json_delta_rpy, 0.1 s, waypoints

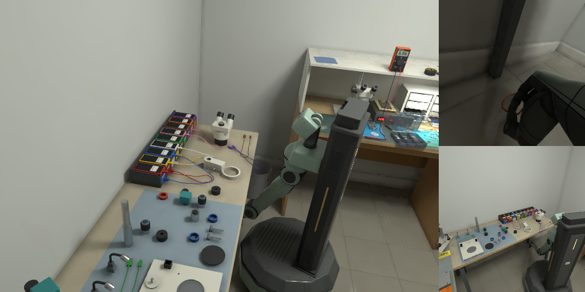R 733 -32 54, 19 19 -96, 73 -69 1, 0, tips 23 46 129, 26 62 131, 8 53 78, -13 50 70. Base. Camera -261 1438 1745, 41 -75 -52, -85 -52 6

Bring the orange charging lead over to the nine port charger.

{"arm": {"position": {"x": 0.0, "y": -5.7, "z": 54.8}, "rotation": {"roll": 0.0, "pitch": 0.2, "yaw": 0.5}, "thumb": {"thumb_x": 0.4, "thumb_y": 7.5, "thumb_z": -4.0}, "index": {"index_x": 0.9, "index_y": -7.5, "index_z": -5.0}, "middle": {"middle_x": 0.0, "middle_y": 1.2, "middle_z": -2.3}, "ring": {"ring_x": 0.0, "ring_y": 0.9, "ring_z": -2.0}}, "base": {"forward": 1.0, "left": 0.0, "turn_left": 0.0}}
